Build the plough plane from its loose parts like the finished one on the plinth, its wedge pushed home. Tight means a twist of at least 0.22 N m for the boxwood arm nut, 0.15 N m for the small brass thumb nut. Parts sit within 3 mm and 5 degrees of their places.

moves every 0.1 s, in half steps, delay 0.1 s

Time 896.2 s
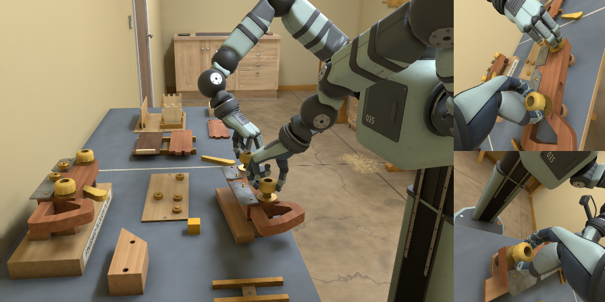C522 R512594478500600501578501438032t512517604i521562605m505561604r491536547e534501526 L522594439500600500588500453032t513483604i520438605m505439605r491464547e571504378

R504500498500612502500 L504502500500612500500
R502500498498612500500 L504502498500612500500
R502500500498612500500 L502502498500612500500
R502500500498610500500t504519496i499493499m500495499 L502502500500612500500
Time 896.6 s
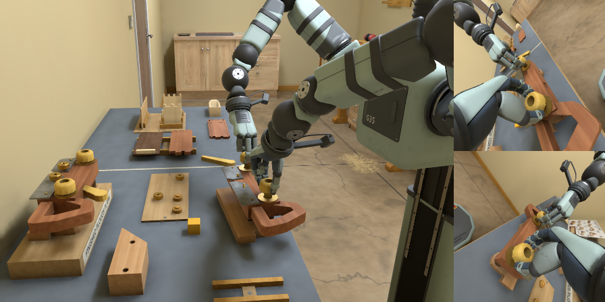C522 R513594478500600501509501400032t512516605i520561605m505560604r491536547e542499542 L522594440500600500527500404032t513483604i520438605m505439605r491464547e570509372

R502500498498606502500 L502502498500608500500
R502500498500602502500e520462435 L502502498500602500500
R502500498500594502500 L502500498498594500500
R502502496500586502500 L502500496498586502500
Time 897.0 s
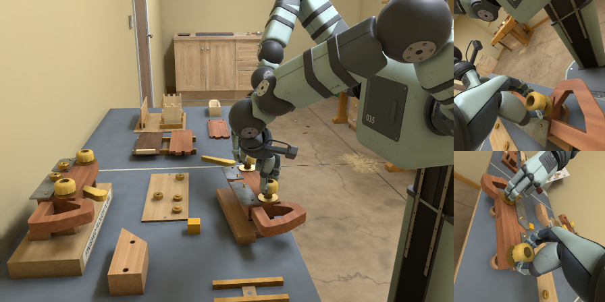C522 R513595478500600501435501424032t512517605i520562606m505561605r491536547e548492538 L522594440500600501450501414032t514483605i520438605m505439605r491464547e560509386

R502502496500584500500 L500500496498584502500
R502502498500584500500 L500498498500584500500
R502502498500586502500t503517496e532502378 L502498500500584500500t500483496i499509498m500508497
R502502500502580502500t502508498i499496499m500497499e516514411 L502498500498578502500t500492499i500504500m500504499
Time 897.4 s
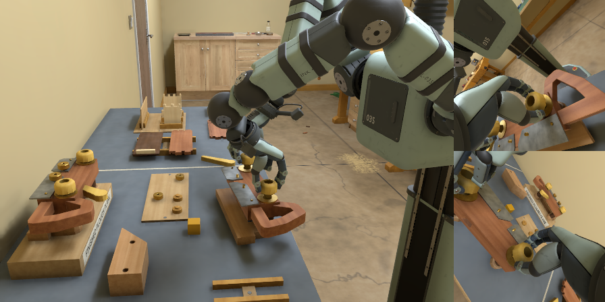C522 R513594478500600500403500477032t512517605i520562606m505561605r491536547e556485510 L522595440500600501408501461032t514484605i520438605m505439605r491464547e554508407

R502502500500570500500t500499500i499500500m500499500e496520442 L500498502498568502500t501500500i500499500m500500501
R502502500500548500500i500501500m500501500 L500496502500546500500t500501500m500499500
R502502500500522500500 L502498500500520500500
Rt501500500i500501500m500502500 Lt499501500i500500499m500499500
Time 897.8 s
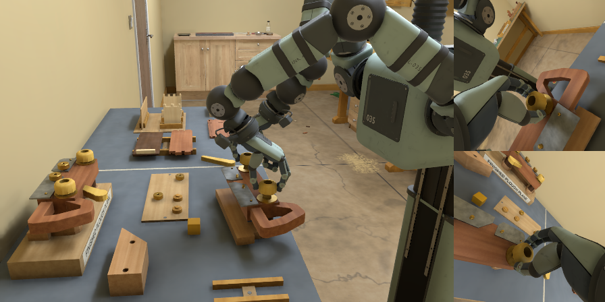C522 R513595478500600500403500526035t512515605i520563606m505561605r491536547e557487496 L522595440500600501400500509035t514485605i520436606m505438606r491464547e555507425

Rt500499500i500502500m500502500 Lt499502500i500499500m500498500
Rt501495500i500505500m500505500r500500501 Lt500505500i500495500m500494500r500500501
Rt501493500i500506500m500507500r500499504 Lt499506499i500494500m500493499r500501504
Rt501495500m500505500r500499504 Lt499504500i500496500r500502505
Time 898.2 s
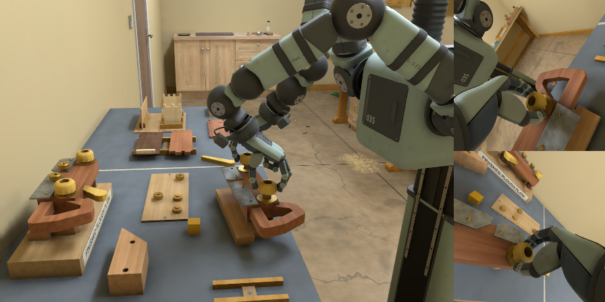C522 R513595478500600500404500528039t512513605i520566606m505564605r491536547e558487496 L522595439500600500401500510040t513487605i520434605m505435606r491464547e555507426

Rt500498500r500499505 Li500499500r500502506
R502498500502480500500r500499504 L502500500500480500500
R502498500502440500500t500501500r500499504e474494564 L502502500500440500500
R502498498500412500500 L502502498500410500500r500500501
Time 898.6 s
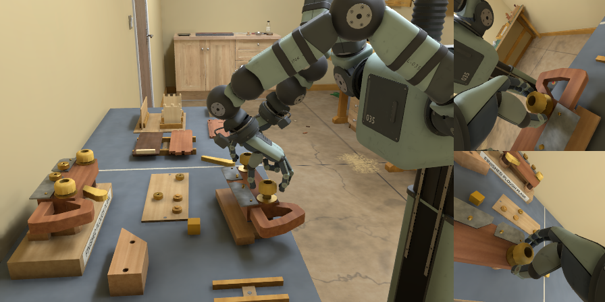C522 R513595478500600501403500523048t513508605i520570606m505569605r491534553e557487497 L522595440500600500400500505049t513491605i520430605m505430605r491466554e555507424

R502498500498408500500 L502502498502406500500
R502496502500412500500 L504502500502412500500e512506403
R502496502500414500500 L504500502500416500500
R502498500500414500500 L504498502500416500500
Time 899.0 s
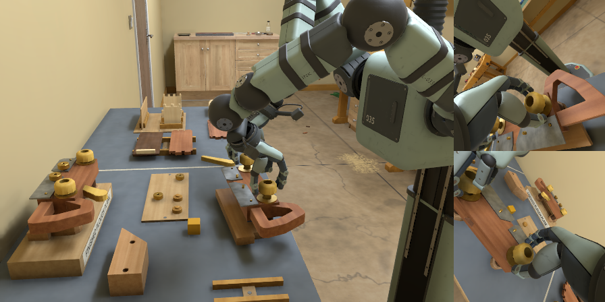C522 R512595477500600500409500459048t513509605i520570606m505569605r491534555e549489525 L522596439500600501418500442049t513491605i520430605m505430605r491466555e555508401

R502498500500412502500 L504500500500412500500
R502498500502402502500 L502500498502404498500
R502498498502392500500 L502498498502396500500
R502500498502388500500 L502498498500390500500e548496439
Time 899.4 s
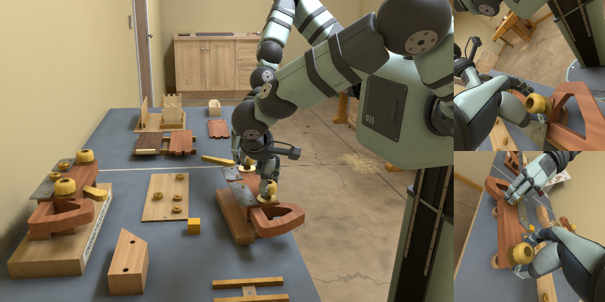C522 R513594478500600500454500411048t513509605i520570606m505569605r491534555e544499549 L522595440500600500472500404049t513491605i520430605m505430605r491466555e563507384

R502500500500388500500 L502498498500388500500
R502500500500388500500 L500498500500390500500
R504500500500390500500 L500498500500392500500
R504500500500398500500 L500498502500398500500
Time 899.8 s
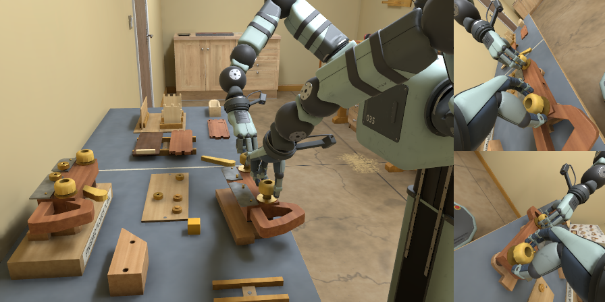C522 R512595477500600501534501406048t513509605i520570606m505569605r491534555e538504544 L523595439501600500551500414049t513491605i520430605m505430605r491466555e572505375

R504500502500404498500 L500498502500404502500
R504500502502408498500 L500496502500408502500
R504500500502412500500 L502496502500410500500
R504500500500412500500 L502496502502408500500
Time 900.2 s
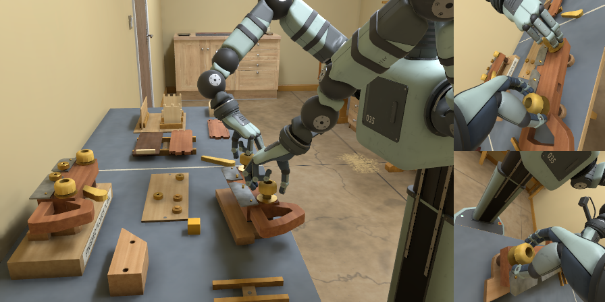C522 R512595478500600500588500453048t513509605i520570606m505569605r491534555e533503524 L522595439500600500595500469049t513491605i520430605m505430605r491466555e571495391

R504500500500406500500 L502496502502404502500
R504500500500404500500t500501500i500499500m500499500 L502496502500402502500t500499500i500502500m500501500e491504618
R502498500500416500500t500505500i500495500m500495500 L502498500500414500500t500495500i500505500m500505500
R502498498502436500500t500508500i500492500m500492500 L502500498502434500500t500492500i500508500m500508500
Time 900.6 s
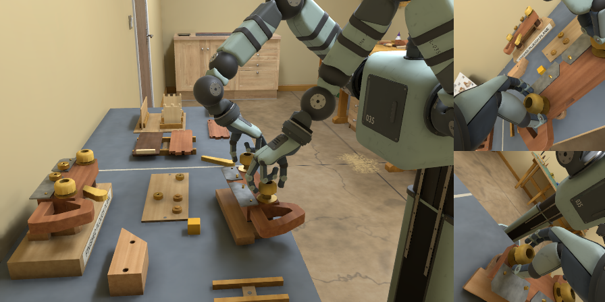C522 R513595478500600500598500521047t513509605i520570606m505569605r491534555e537502500 L522595439500600500593500537048t513491605i520431605m505430605r491466555e570491420

R502498498502464500500t500510500i500490500m500495500 L502498500502462502500t500490500i500505500m500510500
R502500500500488500500t500504500i500495500m500495500 Lt500496500i500502500m500499500
Rt500501499m500498499 L502498502t500500499i500501500m500499500
Rt500508499i499496499m500495499r500500499 Lt501494499i500504500m500504499
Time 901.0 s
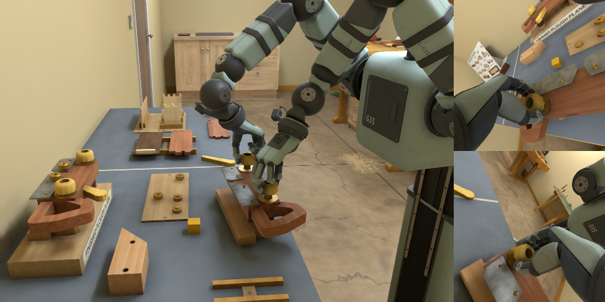C522 R512595477500600501587500550035t513515605i520562606m505563605r491534555e543502488 L523595439499600501576500565036t512485605i520437605m505436605r491466555e569493427

Rt501515497i499493498m500493498r500500497 Lt501487497i499507498m500508498r500500498
Rt501518496i499493498m500492498 L502500500t501489498i499506499
R502500498500524500500t501518496i499491498m500490498 L502500500500526500500t500488498i499506499r500500498
R504500498500568502500t501512498i499494499m500493499r500500498 L504500500498570498500r500500498
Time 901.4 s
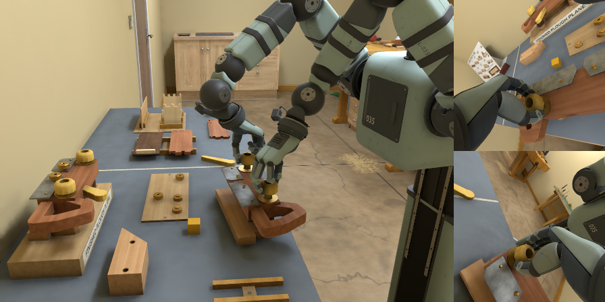C522 R512595478500600500587500549032t513516604i520560605m505562605r491534553e543502488 L522595439500600501577500564033t513483604i520438605m505437605r491466553e569493427

R504498498500596502500m500492498r500500498 L504502498500596500500m500506499r500500498
R502498498498598500500r500500498 L504502498500598500500r500500498
R502498496498594500500r500500498 L504502496500592500500
R500498496500592500500r500501498 L504504496500590500500t500486497i500506499m500507499r500499498
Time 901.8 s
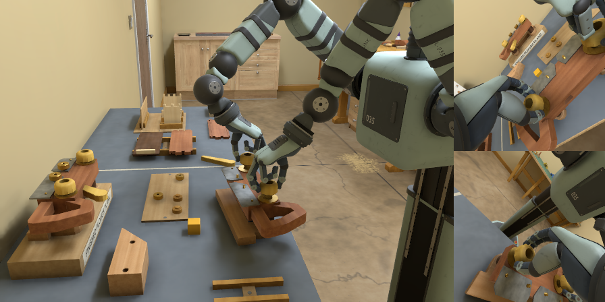C522 R513595478500600501600500500033t513516605i520561605m505562605r491534551e534503510 L523595440500600501598500518033t513483604i520439605m505437605r491466551e571491409

R500498498500590500500m500493498r500501498 L502504496500590500500t500484497i500507499r500499498e511534386
R502498500500594502500 L502504498500596500500t501483496i499508498m500508498r500499498e513526423
R502496500500602502500e525494588 L502504498500604500500r500499498
R502496502500608500500r500501498 L500504500500610500500t500483496
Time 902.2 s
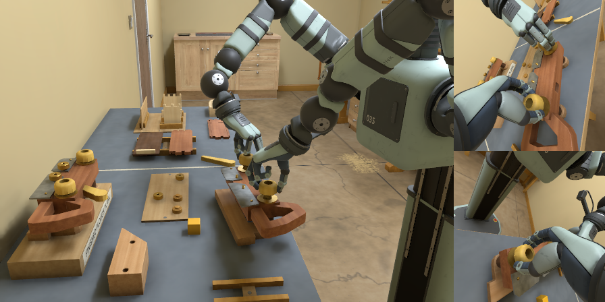C522 R513595477500600501571501430033t513516605i520560605m505562605r491535549e534503532 L523595439500600500583500445032t513483604i520439605m505437605r491465549e574496385

R500498500498610500500t501514497 L500506498500612500500
R500498500498610502500r500501499 L502504498500614500500
R500496502500610502500t502513497 L502504500500614500500
R500498502500608500500t502514497m500492498 L502506500500610500500
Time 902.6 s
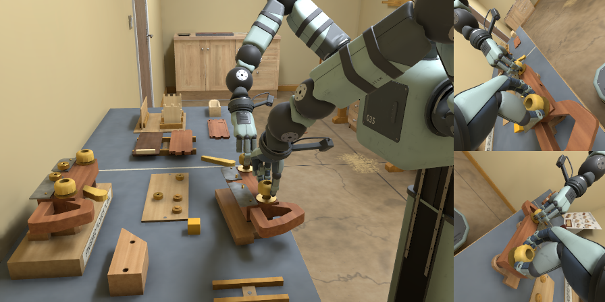C522 R513595477500600500498500400033t512516605i520560605m505562605r491536547e541501546 L523595439500600500517500401032t513483604i520439605m505437605r491464547e569503380

R500498500500604500500t502513498m500493498 L502504500498606500500
R500496500500598502500 L502504500498600500500
R500496500500590502500 L504504500498592498500
R502498500498586502500 L504504500498586498500
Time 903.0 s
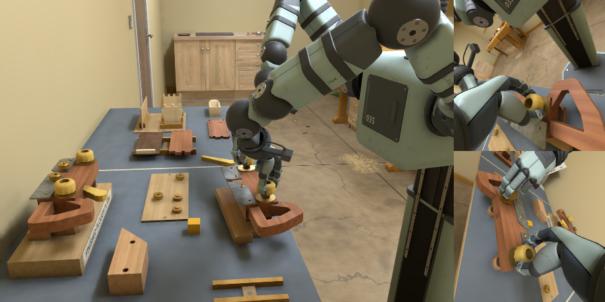C522 R513595477500600501429501430033t513516605i520560605m505562605r491536547e547492537 L522595439499600501443500418032t513483604i520439605m505437605r491464547e559506393

R502498500498584500500 L504502502498584500500
R502498500498586500500e534490372 L504502502496586500500
R502498500500584500500t501509498i500496499m500495498e520506397 L504502502496584500500t499488498i500505500m500505499
R502498500500576502500t500503500i500499500m500498500 L506500504496576498500t500496500i500501500m500501500
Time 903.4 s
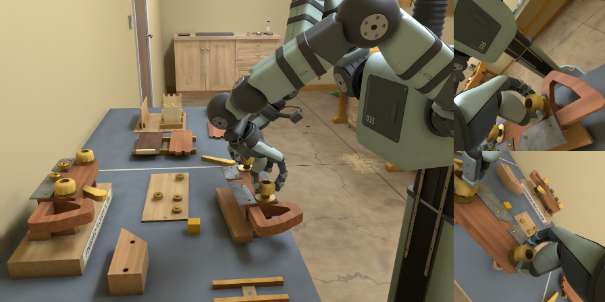C522 R513595477500600501401500485033t513516605i520560605m505562605r491536547e554486508 L522596439499600501406500467032t513483604i520440605m505438605r491464547e554508411

R502498500498562502500t501500500i500501500m500501500 L506500504498562498500t501500500i500499500m500499500
R504498500498536500500t501500500 L504500502498536500500t500500499
Rt501500500i500501500m500501500 L504500502t499500500i500499500m500499500
Rt500499500i500501500 Li500498500m500498500
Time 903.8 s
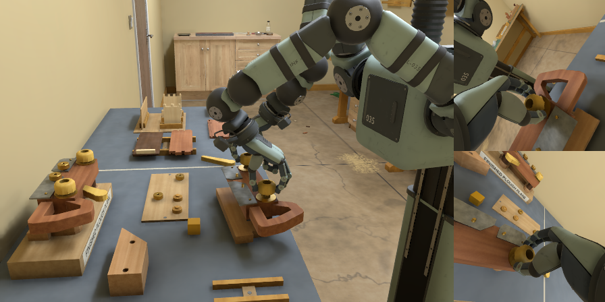C522 R513595477500600500404500528036t513514605i520562605m506564606r491536547e558487495 L522596439500600502400500510036t515486605i520439605m505437605r491464547e554508426

Rt500496500i500504500m500503500 Lt498502500i500496500m500496500
R502498500t500493500i499509500m500507500r500499503 Lt498505500i500494500m500494500r500501503
Rt500495500i499507500r500499504 Lt498505499i500494500m500496500r500501504
Rt500498500m500502500r500499504 Lr500501505
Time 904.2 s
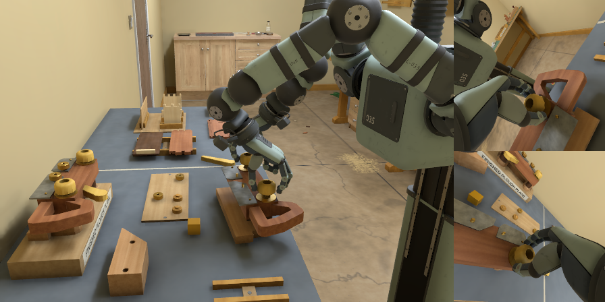C522 R513595477500600500404500529043t513511605i520566606m506568606r491536548e558487495 L522596439500600501401500511042t514489605i520435605m505433605r491465548e555508426

Rr500499505 Lt500501500r500501505
hold
Rr500499503
L502500500t500499500
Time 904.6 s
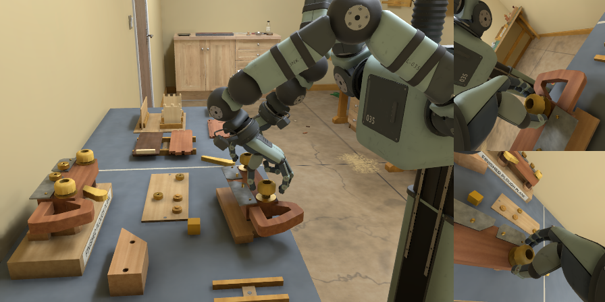C522 R513595477500600500404500528048t513509605i520570606m506570606r491534554e558487496 L522596439500600501401500511048t513492604i520431605m505431605r491466554e555508426

R504500502r500500501 L502500502
R504500506 L502500506r500500501
R503498508500474500500 L503500508500474500500
R504498504500434500500 L504500504500434500500
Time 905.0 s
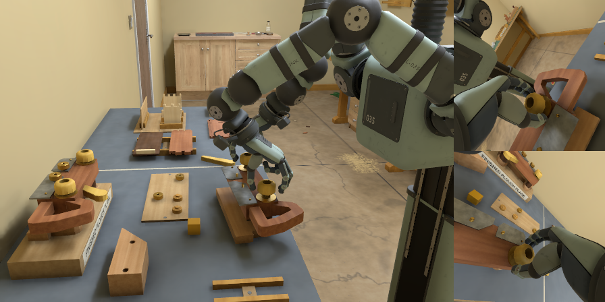C522 R513595478500600500403500526048t513509605i520570606m506570606r491534555e558487496 L522596440500600500400500509048t513491604i520431605m505431605r491466555e554508427

R502498500500412500500 L504500500500410500500e497500388
R502498498500410500500 L502500498500410500500
R502498500500414500500 L504500498500416500500
R502500502500416502500e458548654 L504500500502418500500
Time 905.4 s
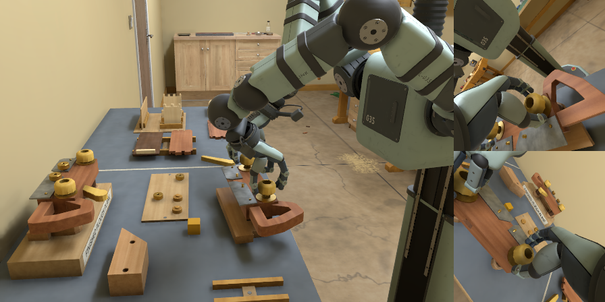C522 R513595478501600500406501465048t513509605i520570606m506570606r491534555e551487517 L522596440500600500414500449048t513491604i520431605m505431605r491466556e554508407

R502498502500416502500 L504498502502416500500
R502498500502412500500 L504498500500414500500
R502498498502402500500 L502498498500404500500
R502498498500394500500 L502500498502394500500
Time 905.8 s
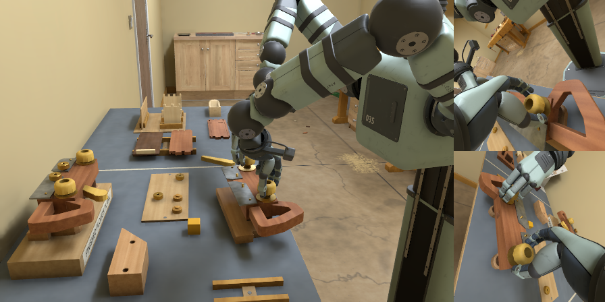C522 R513595479500600501446501416048t513509605i520570606m506570606r491534555e545497546 L523596441500600500462500407048t513491604i520431605m505431605r491466556e560508388

R502500498500390500500 L502500498502390500500
R502500498500388500500 L502498500500390500500
R502500500500388500500 L502498500500390500500e529484486
R504500500500390500500 L502498500500392500500
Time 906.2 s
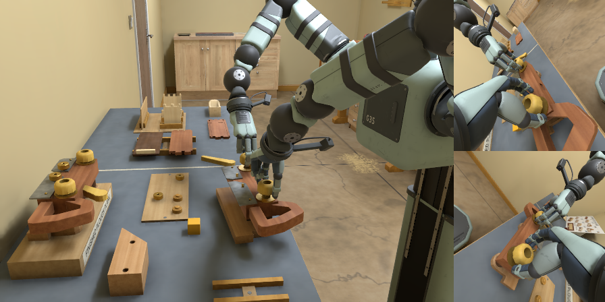C522 R513595478500600501514500401048t513509605i520570606m506570606r491534555e540504548 L523596440500600500532500405048t513491604i520431605m505431605r491466556e570506376

R504500500500396500500 L500496500500398500500
R504500500500404500500 L500496500500404502500
R504500500502408500500 L500496502500408502500
R506500502502412500500 L502496504500410500500e482462623
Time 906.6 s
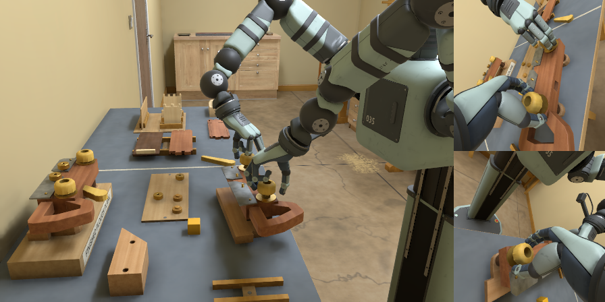C522 R513595478500600500584500446048t513509605i520570606m506570606r491534555e533504530 L523596440500600500592500461048t513491604i520431605m505431605r491466556e571498385

R504498500500410500500 L502496502502408500500
R502500500500406500500 L502496500502404502500e486488631
R504500500502406500500t500501500i500499500m500498500 L502498500500402502500t500498500i500502500m500501500
R504500498502418500500t500504500i500495500m500494500 L502498500500414500500t500494500i500505500m500505500
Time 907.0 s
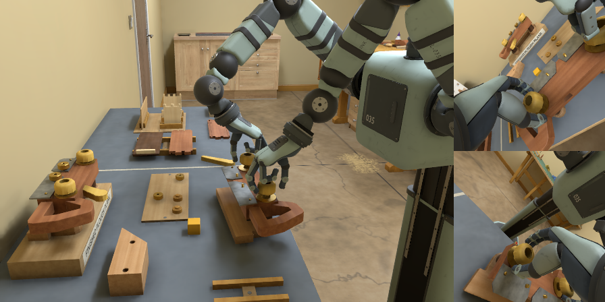C522 R513595478500600500599500512048t513509605i520570606m506570606r491534555e535502506 L523595440500600500596500529048t513491604i520431605m505431605r491466556e569492412

R502500498500436500500t500508500i500492500m500491500 L502498500500434500500t500491500i500509500m500508500
R502498500500464500500t500510500i500490500m500494500 L502498500502462500500t500495500i500501500m500502500
Rt500504500i500495500m500494500 Lt500496500i500498500m500498500
R502500500500498500500t500502499i500499499m500498499 Li500501500m500502500
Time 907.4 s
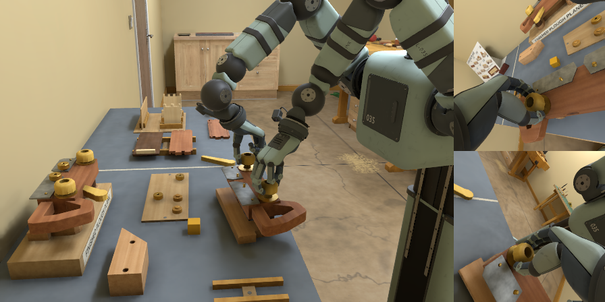C522 R513595478500600500587500549035t513515605i520563606m506563606r491534555e542502488 L523595440500600501576499565037t513485604i520436605m505435605r491466556e568494427

R502500500t500509498i500496499m500495498r500500499 Lt500491499i499507500m500506499r500500498
Rt501516496i499493498m499493497r500500497 Lt501485497i499510499m500509498
R502498500500508500500t501518496i499492498m499492497 L502500500500508500500t501484497m500508498r501500497
R502498500500546500500i499491498m500491497 L504500500500546500500t501482496i499509498m500509498
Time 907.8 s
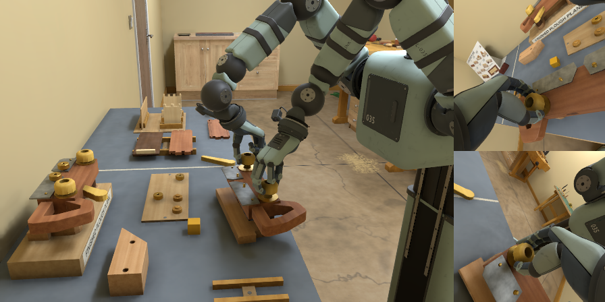C522 R513595478500600500587500550034t513515604i520562605m505562605r491534554e543502488 L523595440500600501577499564033t513483605i520438605m505437605r491466554e567494427

R502498498500586502500r500500498 L504500500500586500500r500500498
R500498500500600502500i499491499r500500498 L504502500500600502500t501483496r500500498e503498384
R500496500500596500500r500500498 L504502500500596502500r500500498
R502496498498592500500r500501498 L504504498500592500500
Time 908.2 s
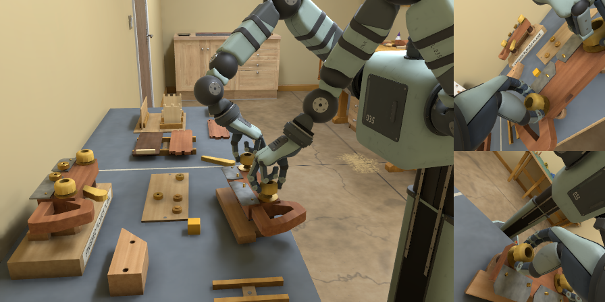C522 R513596478499600501600501491033t512516604i520562605m506562605r491534551e535502507 L523596440500600500600500510032t513483605i520438605m505437605r492466551e569492412

R502496498498590500500 L502504498500590500500r500500498e510538368
R502496500500590500500r500501498e508500591 L502504498500592500500e518528405
R502496500500598502500 L502504500500600500500
R502496500500606502500 L502504500500608500500t500483496i500507499r500499498e498540442
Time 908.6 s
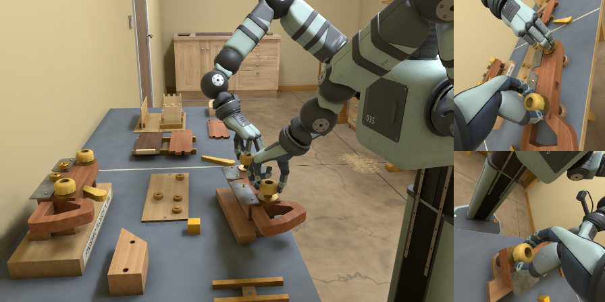C522 R513596478500600501572501430033t512515604i520561605m506561605r491535549e533503529 L523596440500600500584500445032t513483605i520439605m505438605r492466549e572497386

R502496500500610500500t502518496r500501499 L502504498500612500500
R502496500498610500500 L500504500500614500500
R502496500498610502500 L500504500500612500500
R500496500500610502500 L500504500500612500500r500499499
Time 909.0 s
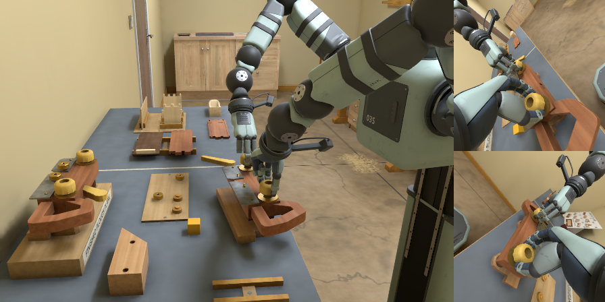C522 R513596478500600500498500400033t512515604i520561605m506561605r491536547e541502546 L523596440500600500517500401032t514484605i520439605m505438605r492465547e570504379

R500496500500606500500 L502504500500608500500
R500496498500602502500 L502504500498604500500
R500496498500594502500t504518496r500500499 L502504500498596500500
R502496498500586502500 L502504500498588500500
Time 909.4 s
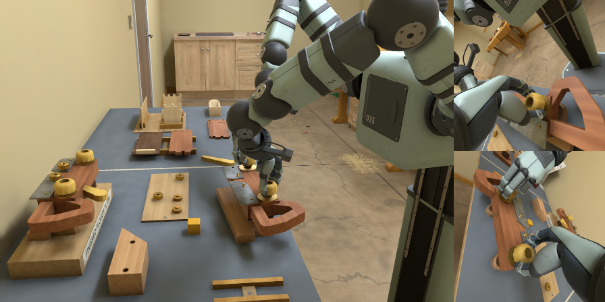C522 R513596479500600501435501424033t512515604i520561605m506561605r491536547e546494541 L523596440499600501450500413032t514484605i520439605m506438605r492464547e560506391

R500496498500584500500 L502502500498584498500
R500498498500584500500e543476350 L502502500498584498500
R500498498502584502500t503517496i499493498m499492498e534496372 L502502502498586500500t498483496
R500496498502580502500t502508499i500496499m500496499e518508405 L502502502498580500500t499492498i499503499m500504499
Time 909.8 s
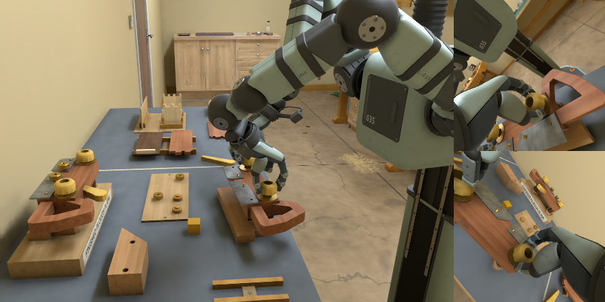C522 R513596479500600500401500485033t512515604i520561605m506561605r491536547e553486512 L523596440500600501406500467032t514483604i520439605m506438605r492464547e554508409

R500498498500570502500t500499500i500500501m501500500 L500502502496570500500t501500500i500499500m500501500
R500498498500548500500i500501500 L500500504496548500500t500501500m500499500
R502498498502522500500m500501500 L502500502498522500500t500501500
Rt500499500i500501500 Lt499501500i500499500m500499500
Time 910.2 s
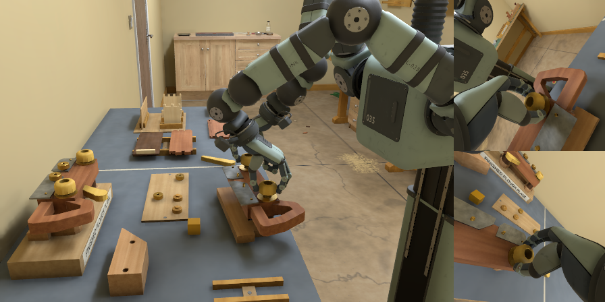C522 R513595478500600500404500527036t512513604i520562606m506563606r491536547e557487497 L523597441500600501400500509036t515485604i520437605m506437605r492464547e554508426

Ri500502500m499501500 Lt499501500m500499500
R502500500500500500500t500495500i500506500m500505500r500500501 Lt499505500i500495500m500495500r500500501
Rt501495500i500507500m500507500r500499504 Lt499506500i500494500m500493500r500501504
Rt501497500m500505500r500499505 Lt499504500m500496500r500501504
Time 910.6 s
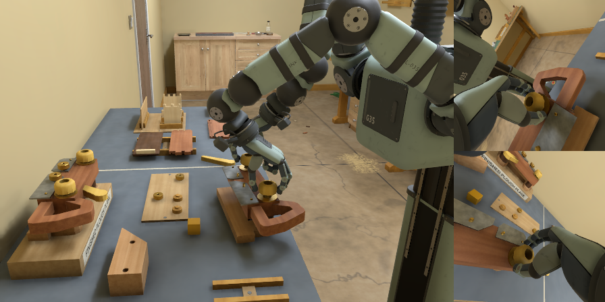C522 R513596478500600500404499528043t512511604i520566606m506566606r491536547e557488495 L523597440500600501401500510042t514488604i520434605m506433605r492464547e554508426

R502498500500498500500r500499504 L504498500500498500500t499502500r500501505
R504498500500466500500r500499504 L504498500500466500500r500501505
R504498502500426498500r500499504 L504500500500426500500
R504498502500410500500 L504502500500410500500r500500503
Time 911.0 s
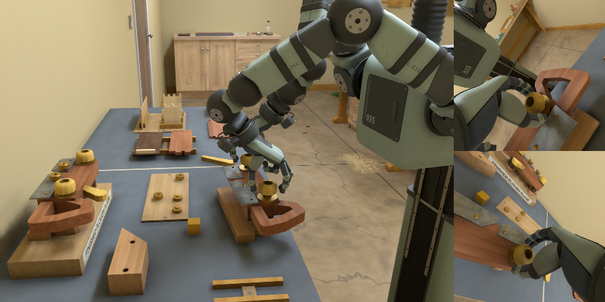C522 R513596478500600501401500511048t513509604i520570606m506570606r491534553e557487498 L523597441500600501400500493048t513491604i520430605m506430605r492466554e554508423

R502500502500414500500 L502500500500412500500e507502396
R504500502500416500500 L504500502500418500500
R504498502500416500500 L504498500500420500500
R502496500500418502500 L504498500500418500500i499500500
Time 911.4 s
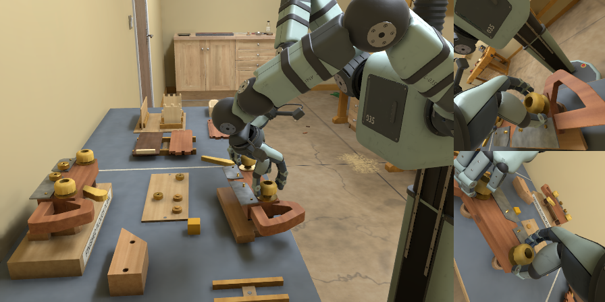C522 R513596479501600500414501449048t513509604i520570606m506570606r491534555e548489527 L523597441500600500425500434048t513491604i520430605m506430605r492466556e555508402

R502498500502414502500 L504498500502414500500
R502498498502402500500 L504500498502404500500
R502498496500392500500e477546543 L502500498500396500500
R502500498500390500500 L502498498500392500500
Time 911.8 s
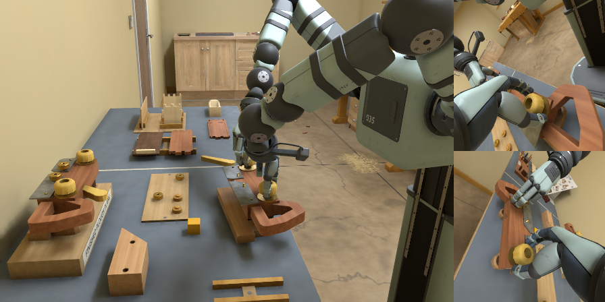C522 R513596479501600501465501406048t513509604i520570606m506570606r491534555e544500549 L523597441500600500484500401048t513491604i520430605m506430605r492466556e563507385

R502500500500388500500 L502498500500390500500e540490462
R502500500502388500500 L502498500500388500500
R504500500500390500500 L500498498500392502500
R504500500500398500500 L500496500500398502500
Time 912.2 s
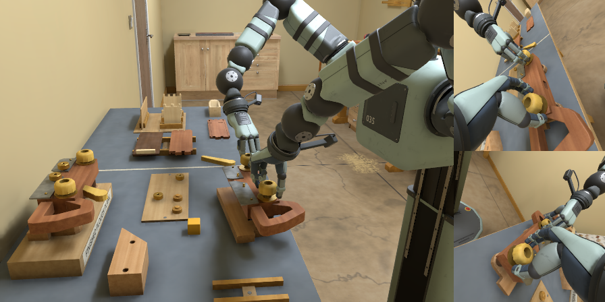C522 R513596479500600501545501411048t513509604i520570606m506570606r491534555e538504545 L523597440501600500561499421048t513491604i520430605m506430605r492466556e571504377

R504500500500406500500 L502496502500404502500
R504500500502410500500 L502496502500408500500
R504500502502410498500 L502496502502410500500
R504498500500408498500 L502498502502408502500e486482627
